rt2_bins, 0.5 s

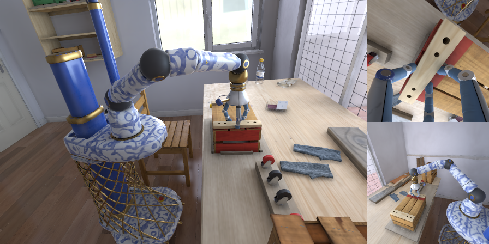R 554 118 915, -1 -1 -100, -24 97 -1, 44, tips 0 -34 147, 22 17 145, -22 17 145. Base. Camera 620 -635 1333, -34 81 -48, 94 33 -10

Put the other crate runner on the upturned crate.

0 128 128 126 128 128 128 171 128 117 130 132 134 129 124 134 129 128 128 128
